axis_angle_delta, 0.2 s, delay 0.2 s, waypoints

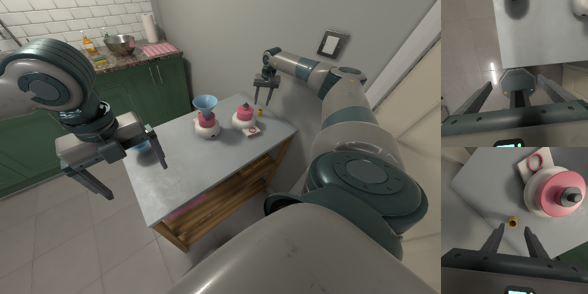R 595 -738 99, 8 -10 -99, 77 64 0, 56. L 403 -8 270, 0 0 -100, 0 -100 0, 128. Base. Camera 117 -52 618, 51 -41 -76, -62 -79 0

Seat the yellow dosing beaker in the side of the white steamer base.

right position: 0.1 -0.8 -2.3; rotation: -0.22 -0.20 0.96 3.8
left position: 0.0 0.0 0.1; rotation: -0.83 -0.52 0.20 0.1
base: 0.0 -0.1 0.0
